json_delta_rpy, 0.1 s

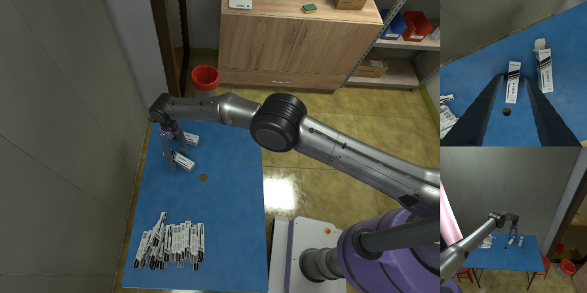R 286 915 30, 0 -2 -100, 94 -34 0, 82. Camera -198 653 1167, 46 5 -88, 21 -98 5

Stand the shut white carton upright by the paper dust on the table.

{}
